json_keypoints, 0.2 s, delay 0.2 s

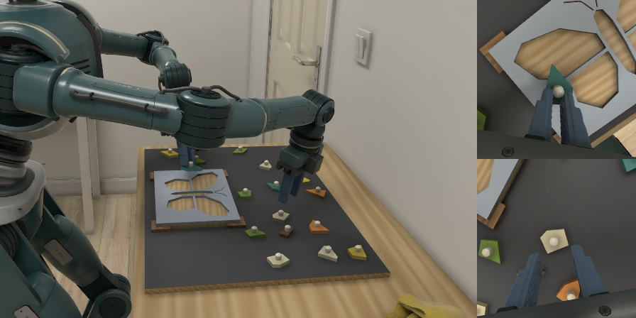R 558 -102 77, -16 15 -98, 69 73 0, 36. L 349 121 72, 13 -15 -98, -75 -66 0, 11. Base. Camera 281 -1110 571, 15 92 -37, 99 -14 4
{"right": {"points": [576.3, -119.7, 194.7, 538.5, -122.4, 77.5, 576.7, -82.0, 77.4]}, "left": {"points": [333.8, 139.0, 189.3, 337.7, 110.9, 71.7, 360.8, 131.3, 71.6]}, "base": [0.0, 0.0, 0.000]}

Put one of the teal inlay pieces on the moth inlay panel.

{"right": {"points": [576.3, -119.7, 194.6, 538.4, -122.3, 77.4, 576.6, -82.0, 77.3]}, "left": {"points": [342.8, 65.8, 187.8, 365.3, 52.0, 70.3, 368.7, 72.1, 70.4]}, "base": [0.2, -0.1, 0.000]}
